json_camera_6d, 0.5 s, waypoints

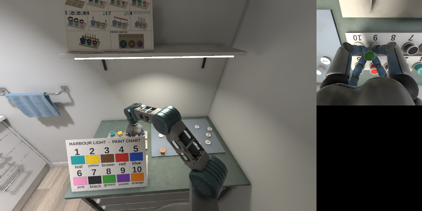R -162 248 837, 0 81 59, -75 -39 53, 27, tips 0 -22 157, 23 0 157, 0 24 157, -23 0 157. Base. Camera 1566, 0 -81 -59
{"arm": {"position": [-0.162, 0.248, 0.837], "rotation": [-0.659, 0.440, -0.610, -0.752, -0.386, 0.534], "gripper": 0.027, "thumb": [0.000, -0.022, 0.157], "index": [0.023, 0.000, 0.157], "middle": [0.000, 0.024, 0.157], "ring": [-0.023, 0.000, 0.157]}, "base": [0.000, 0.000, 0.000]}

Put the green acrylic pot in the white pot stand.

{"arm": {"position": [-0.240, 0.258, 0.836], "rotation": [-0.658, 0.441, -0.610, -0.753, -0.390, 0.530], "gripper": 0.012, "thumb": [0.000, -0.017, 0.155], "index": [0.016, 0.000, 0.154], "middle": [0.000, 0.015, 0.154], "ring": [-0.014, 0.000, 0.153]}, "base": [0.000, 0.000, 0.000]}
